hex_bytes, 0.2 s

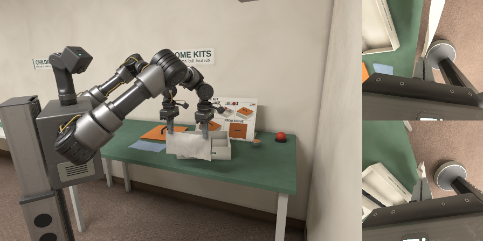R 94 373 983, 0 100 0, -46 0 -89, 2. L -71 374 1071, 0 100 -1, -47 0 -88, 2. Base. Camera 594, -2 29 96, 100 5 0

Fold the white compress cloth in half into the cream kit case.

7F57F8809800800800FFF7F37FB8008128057E2FFF99580A8AD
